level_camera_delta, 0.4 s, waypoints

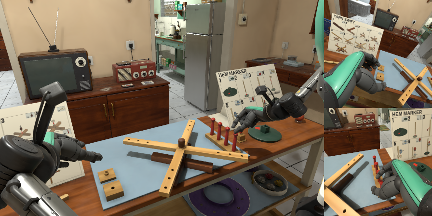R 274 410 735, -61 79 7, 8 -2 100, 13, tips 15 27 124, 16 65 125, 6 43 74, -10 41 65, -21 39 59. L -166 268 388, 47 62 63, 80 0 -60, 48, tips 15 -15 124, 21 -78 125, 4 -78 125, -12 -79 122, -27 -81 109. Base. Camera 552, -1 40 92, 100 2 0

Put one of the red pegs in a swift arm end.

R534546510499505516501t499500501i499502500m500500500r500499500l500499500 L501500500500500500499t500500500i500500500m500500500r500500500 B500500500
